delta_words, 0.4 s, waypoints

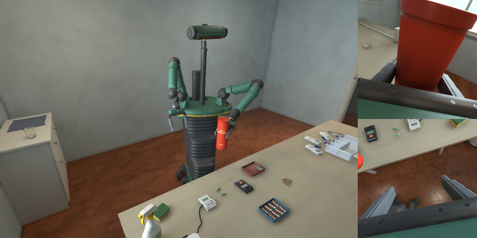R -4 651 1295, 18 92 -36, -89 0 -46, 107. L 299 686 1245, -56 31 -77, -81 0 59, 78. Base. Camera 981, -1 41 91, 100 2 0

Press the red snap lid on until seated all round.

R left 1 L left 1 up 1 away 1 tipaway 0 close 3 B446387431
